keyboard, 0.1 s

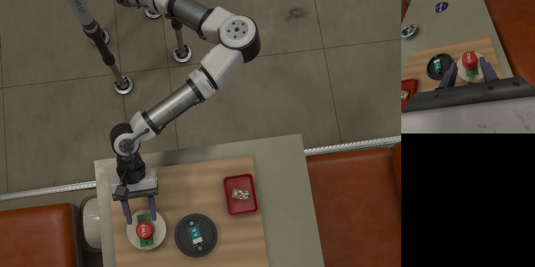R -154 1140 -14, 12 58 -81, -99 -1 -15, 52. Camera 2121, 0 98 18, 100 0 0

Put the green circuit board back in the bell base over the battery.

-
